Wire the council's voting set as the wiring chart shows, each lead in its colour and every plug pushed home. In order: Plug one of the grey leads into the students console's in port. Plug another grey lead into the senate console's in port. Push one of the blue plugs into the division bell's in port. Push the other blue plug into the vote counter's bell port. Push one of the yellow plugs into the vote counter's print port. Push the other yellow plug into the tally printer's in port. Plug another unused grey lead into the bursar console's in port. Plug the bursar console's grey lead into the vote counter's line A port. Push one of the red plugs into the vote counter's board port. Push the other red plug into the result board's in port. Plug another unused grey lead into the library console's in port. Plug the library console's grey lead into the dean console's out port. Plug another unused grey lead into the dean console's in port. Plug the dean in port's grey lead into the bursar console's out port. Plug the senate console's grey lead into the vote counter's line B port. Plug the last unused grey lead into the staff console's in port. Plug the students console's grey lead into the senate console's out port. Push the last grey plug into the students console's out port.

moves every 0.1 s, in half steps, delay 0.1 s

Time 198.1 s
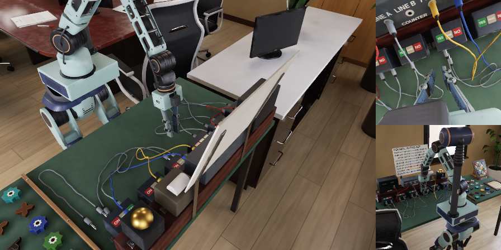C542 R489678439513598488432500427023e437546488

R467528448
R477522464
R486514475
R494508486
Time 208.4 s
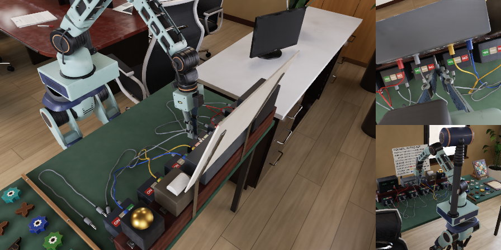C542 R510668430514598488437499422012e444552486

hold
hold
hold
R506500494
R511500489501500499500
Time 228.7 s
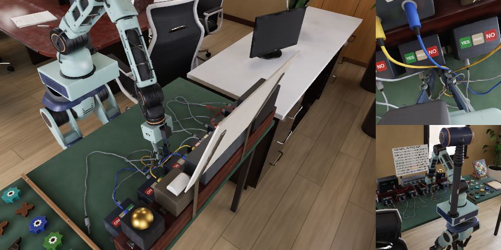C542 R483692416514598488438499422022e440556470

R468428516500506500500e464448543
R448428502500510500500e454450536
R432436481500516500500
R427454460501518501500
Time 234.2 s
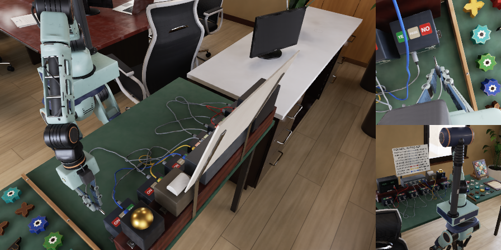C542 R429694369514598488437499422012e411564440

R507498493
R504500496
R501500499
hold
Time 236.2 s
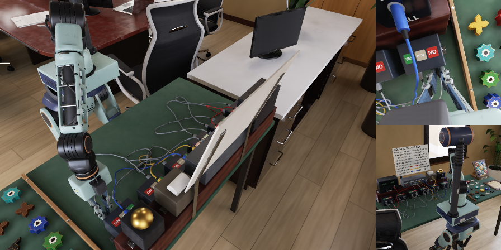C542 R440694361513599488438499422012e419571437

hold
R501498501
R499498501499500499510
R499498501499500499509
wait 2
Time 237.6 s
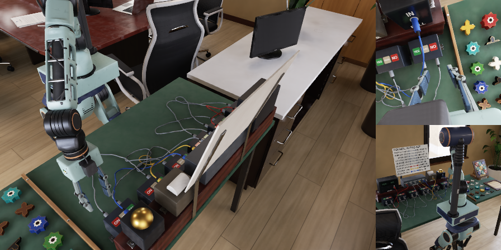C542 R434673367514598487438498422060e412553450

R467434577
R469438581
R473440574
R477440561
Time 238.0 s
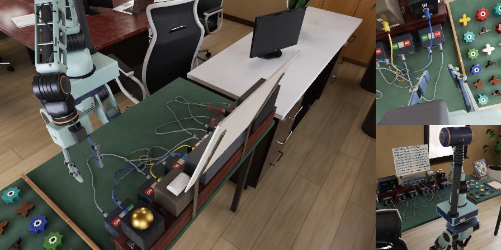C542 R427658384514598487438498422060e405539466

R481442546504500501500
R486454528
R492468514
R497484506
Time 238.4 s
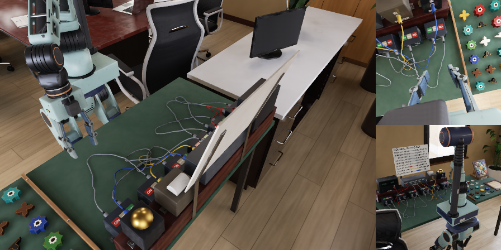C542 R423648392514598488438499422060e401534475

hold
hold
hold
hold
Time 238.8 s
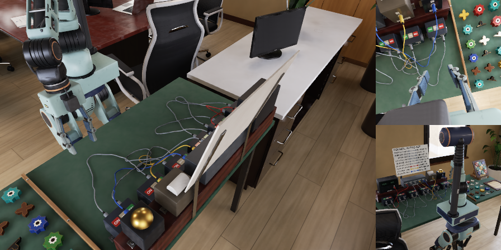C542 R423646393514598488438499422060e401534476

hold
hold
hold
hold
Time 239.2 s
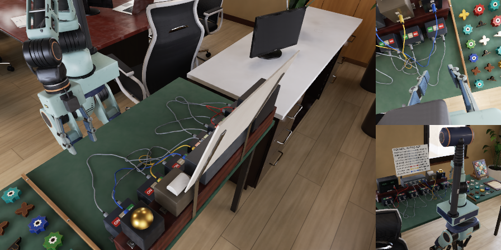C542 R423646393514598488438499422060e401534476

hold
hold
hold
hold
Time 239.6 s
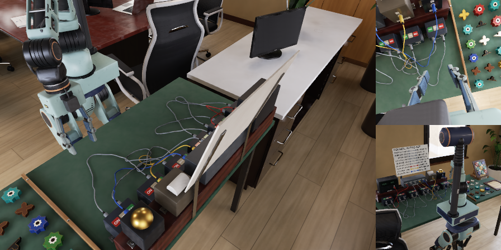C542 R423646393514598488438499422060e401534476

done
